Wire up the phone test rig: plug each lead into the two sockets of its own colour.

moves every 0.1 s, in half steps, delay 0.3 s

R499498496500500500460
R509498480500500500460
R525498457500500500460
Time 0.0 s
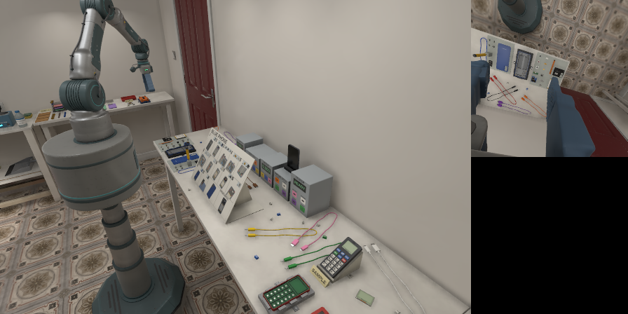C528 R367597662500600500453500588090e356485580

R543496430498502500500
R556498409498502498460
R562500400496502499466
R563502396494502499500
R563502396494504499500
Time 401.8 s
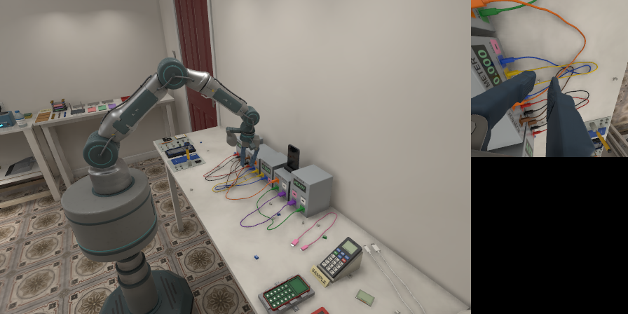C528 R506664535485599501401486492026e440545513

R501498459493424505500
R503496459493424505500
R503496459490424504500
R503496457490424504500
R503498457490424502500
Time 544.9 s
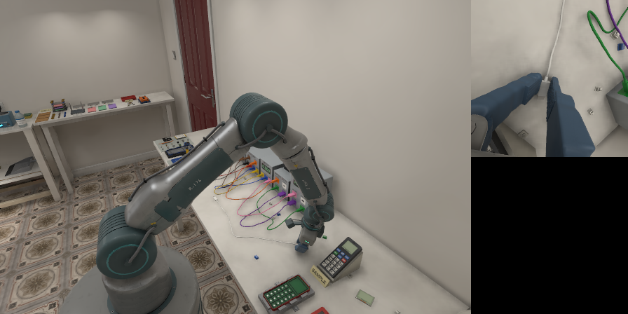C528 R555692432488594531538475589016e512552394

hold
hold
hold
R494470503500500500490
R489442506500496498500
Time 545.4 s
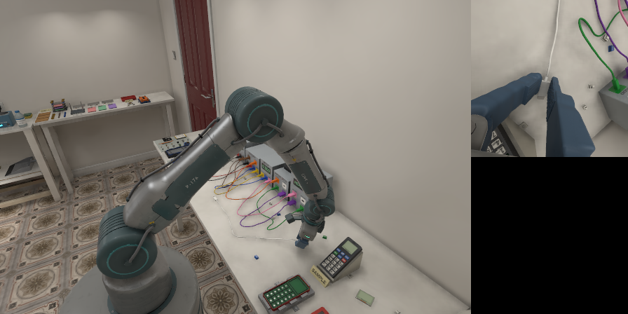C528 R555686432488594531538475589016e510548393

R482416515499488496500
R474412525499480494500
R472414535498472490500
R469424542500466488500
R472438547502464489500
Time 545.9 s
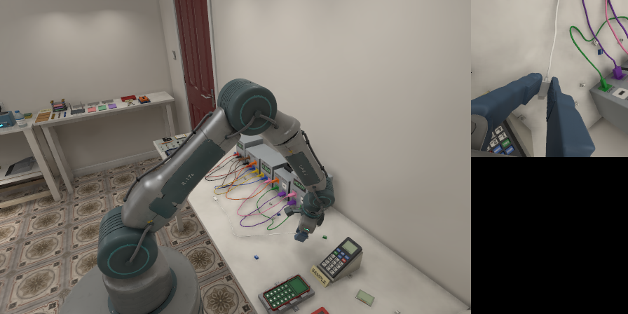C528 R553677433489594531535475590015e504542392

R476452551502464489500
R487474555502464489500
R494494560503464491500
R501516563503462493500
R507528566505464491500
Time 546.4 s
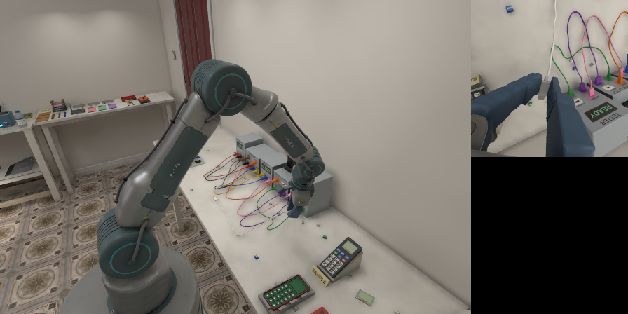C528 R547660444490596528506473596015e492532395

R511536567507464491500
R513540567507466493500
R518546560505474495500
R521548551503482495500
R522544537
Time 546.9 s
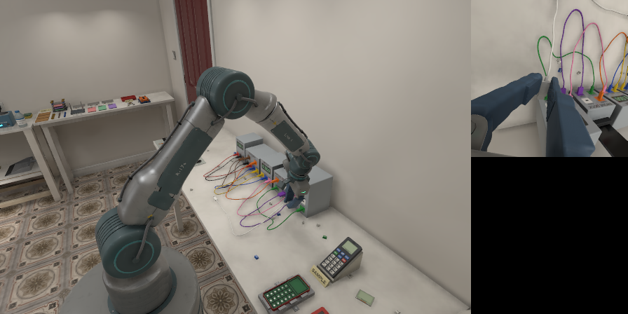C528 R548664460488596526473471592015e495539404

R518534523502496498500
R510518510
hold
R500498498
hold
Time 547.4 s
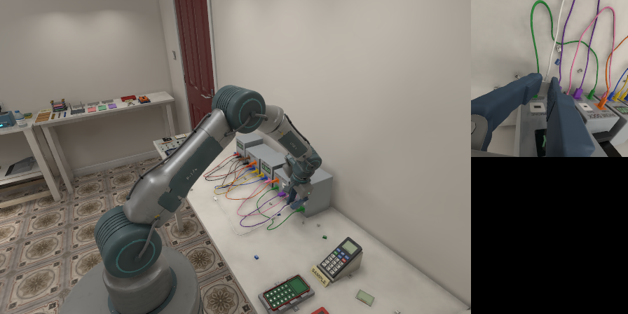C528 R553675472486596526459471586015e502552413

hold
hold
R511496504504500501500
R522496508507502503500
R524496508
R519496507
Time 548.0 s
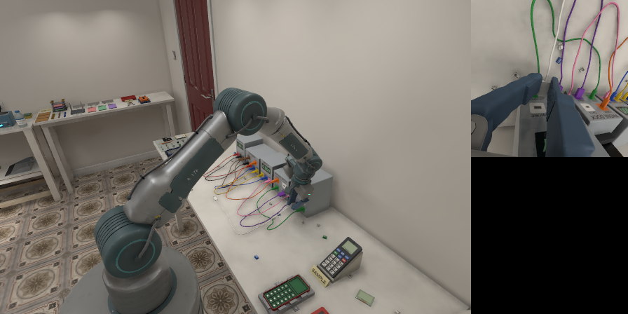C528 R553676473487596527459470586015e502553414

R521496507
R521494507
R519494505
hold
hold
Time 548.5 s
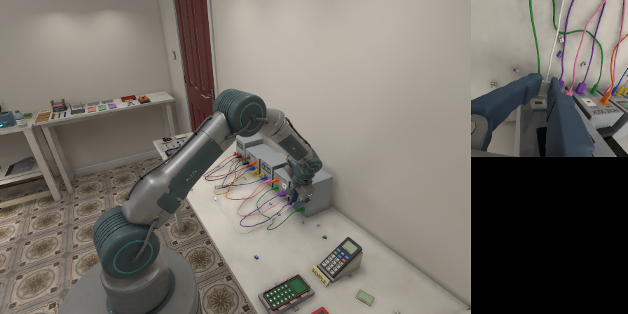C528 R556677474491595531460468586015e503554413

R499492494
R484490487499494516500
R481488485500496514500
R486490488
R495490497
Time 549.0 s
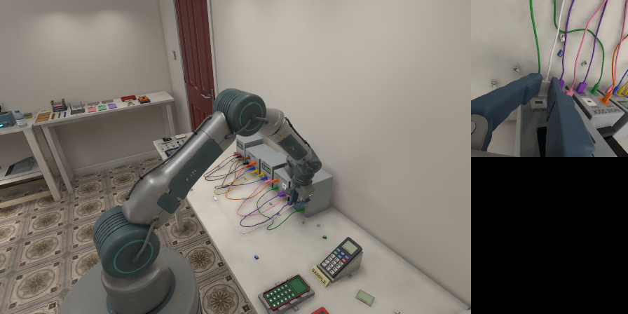C528 R556677474491595530460469586015e503553413

R505494503500500500500
R513498506
R515500508
R513498504
R509498503
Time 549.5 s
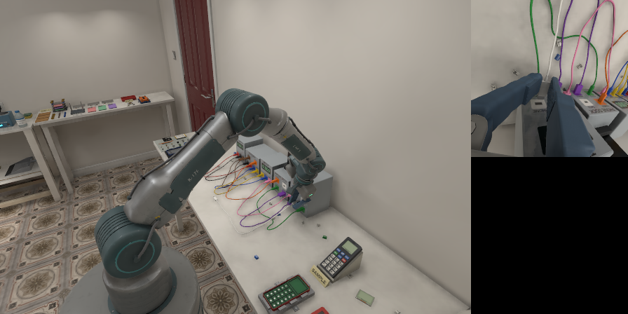C528 R555675473485594531460466585015e504553412

R506500501
R505498503
R504498501
hold
hold
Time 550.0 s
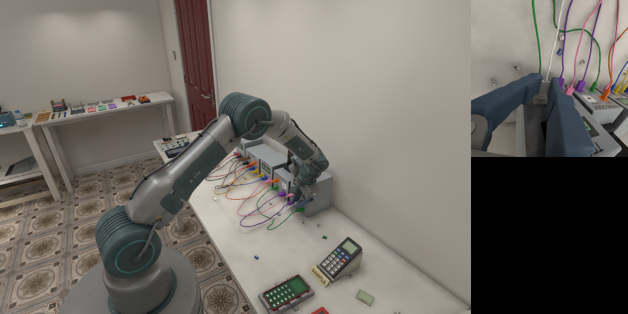C528 R558676475485594531461466585015e505556413

R498498500
R496498499
R496500499
R498500500
R500500500
R503500504
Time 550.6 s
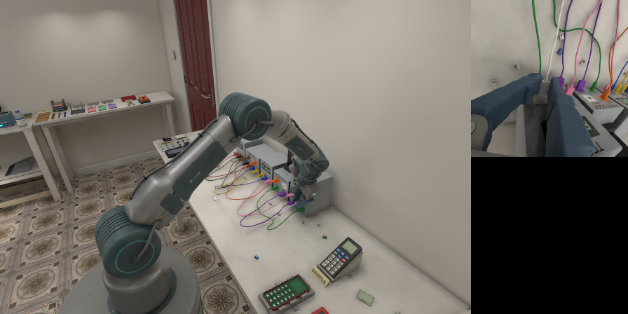C528 R558676475485594531461466585015e505556413

R507500505
R511498506
hold
hold
R502498502
R494498499
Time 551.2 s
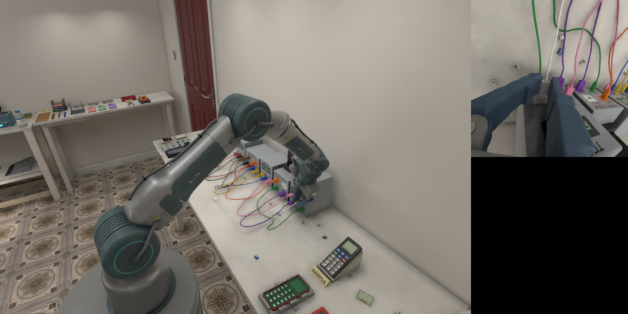C528 R558676475485594531461466585015e506557413

R491500497
R489500498
R491500497
hold
hold
R498498500
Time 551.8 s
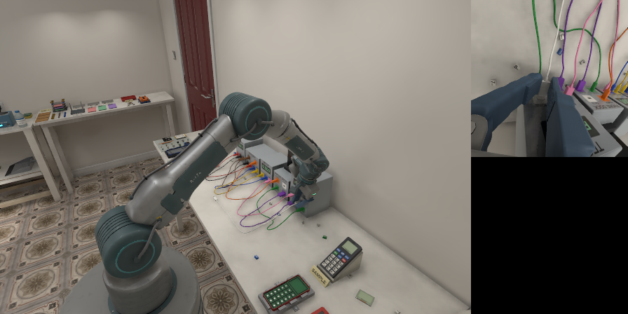C528 R558676475485594531461466585015e505556413

R500496500
R505496503
R509496505
R513494506
R520492509
R520490509
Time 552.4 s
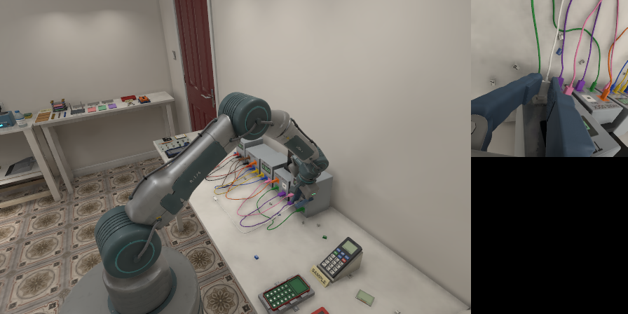C528 R558676475485594531461466585015e505556413

R520488509
R511488506
R511486506
hold
R511486506
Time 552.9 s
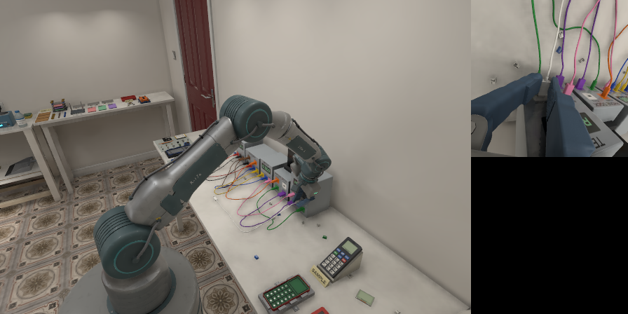C528 R559675475483594530461466586015e506558414

R511486506
hold
hold
R511494504504502487500
R509500505507504481500
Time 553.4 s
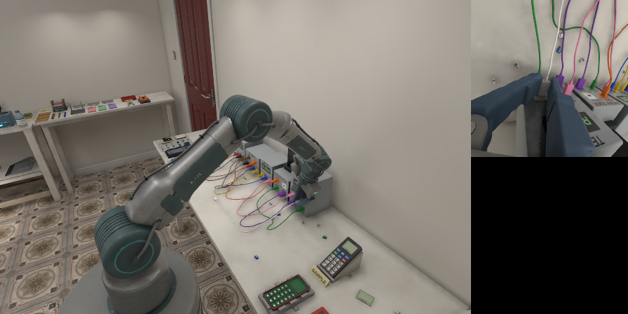C528 R559675475483594530462466586015e506558414

R509504505508506476500
R511504502507506479500
R513502504506504485500
R520498509503504491500
R526496512501504494500
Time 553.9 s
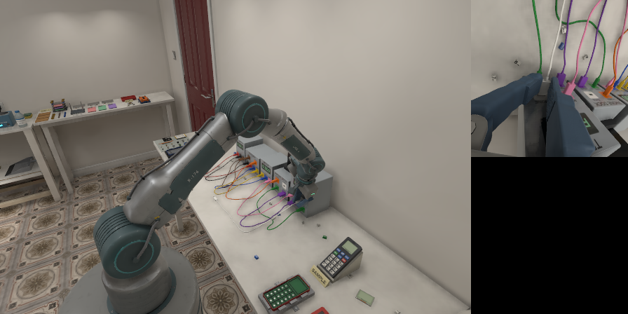C528 R560676476494594534460467586014e504554413

R533496515
R531496513503502491500
R535496514
hold
hold
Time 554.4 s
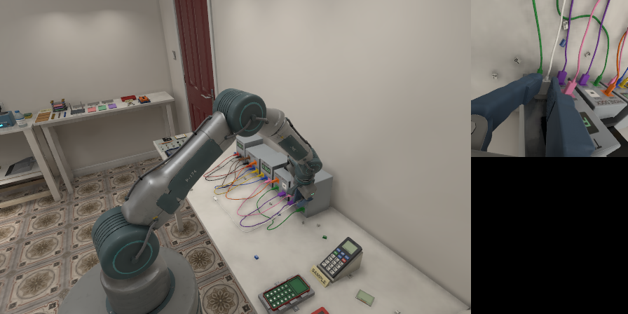C528 R560676476497594535461467586014e503553413

R531498515506502489500
R531500515
R535500516506504489500
R540500518504504489500
R542498519
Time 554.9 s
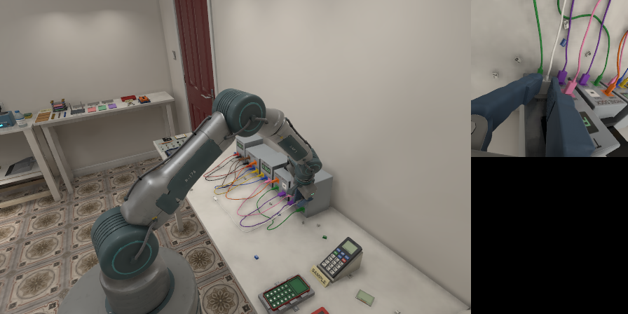C528 R561676476499594535460467586014e503553413

hold
R540500520
hold
hold
R520498509505504491510
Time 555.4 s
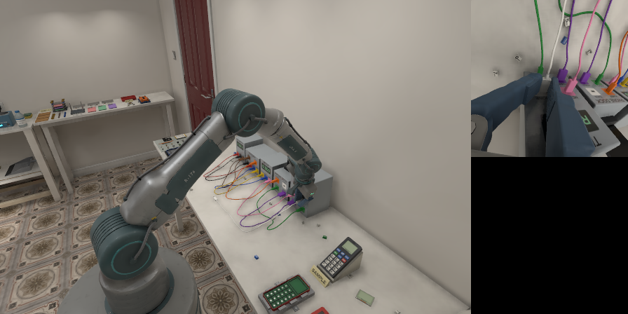C528 R561675476500594535460468586015e503553413

R504496499505504491507
R495492497
R491486493
R483468483
R475452474
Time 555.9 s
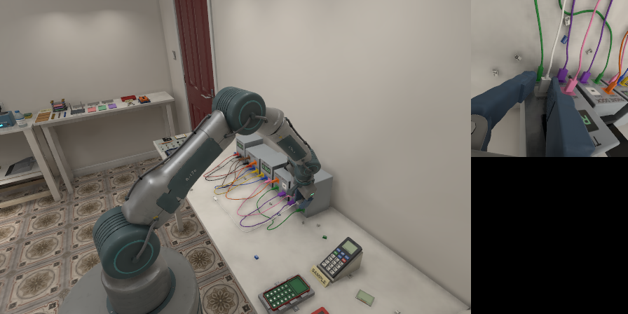C528 R561675476502593537460467586021e502552413

R476446476
R479452483
R488468492
hold
hold
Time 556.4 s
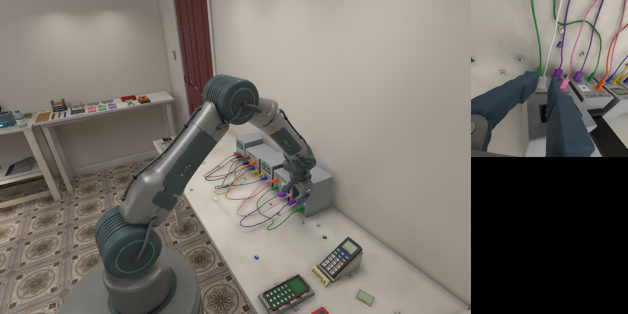C528 R558668473504593538460467586021e497543409

hold
hold
R470482501498488502505
R440468506497474505500
R407458516495460507500
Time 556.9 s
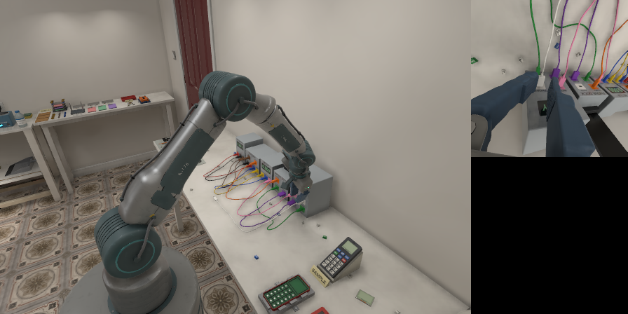C528 R556664472504593537460467586021e495541407

R389464525495448509500
R377476539495438509500
R370486548495434509500
R367494555493432509500
R367498555493430507500
